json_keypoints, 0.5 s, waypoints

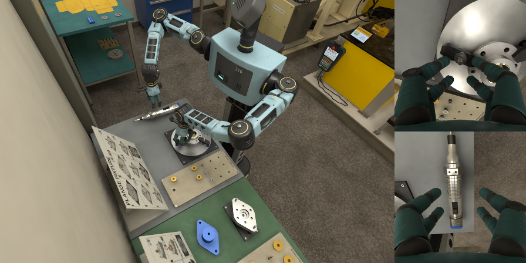R 317 -350 101, 0 0 -100, -36 -93 0, 59, tips 19 -38 131, 19 38 131, -19 37 131, -19 -38 131. L 363 -60 60, 0 0 -100, -99 -10 0, 33, tips 18 26 131, 19 -24 131, -19 -19 130, -19 19 130. Base. Camera 845 428 1079, -45 -38 -81, -69 72 5
{"right": {"points": [317.3, -349.4, 220.6, 331.3, -312.6, 100.5, 303.1, -386.4, 100.6], "thumb": [18.6, -37.6, 131.3], "index": [18.6, 37.6, 130.9], "middle": [-18.6, 37.4, 130.8], "ring": [-18.6, -37.7, 130.8]}, "left": {"points": [362.8, -59.9, 179.6, 336.6, -62.4, 59.5, 389.7, -56.9, 59.7], "thumb": [18.3, 25.6, 130.5], "index": [18.6, -23.9, 130.6], "middle": [-18.6, -19.1, 130.1], "ring": [-18.6, 19.1, 130.3]}, "base": [0.0, 0.0, 0.000]}

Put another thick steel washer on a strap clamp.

{"right": {"points": [317.4, -349.3, 220.6, 331.4, -312.5, 100.5, 303.0, -386.5, 100.6], "thumb": [18.3, -38.0, 130.6], "index": [18.6, 38.5, 130.9], "middle": [-18.6, 38.1, 130.9], "ring": [-18.6, -38.3, 130.8]}, "left": {"points": [368.8, 22.0, 224.0, 344.3, 12.3, 104.1, 392.5, 31.1, 103.9], "thumb": [18.3, 23.5, 131.3], "index": [18.6, -24.5, 131.3], "middle": [-18.6, -23.9, 130.7], "ring": [-18.6, 24.2, 130.7]}}
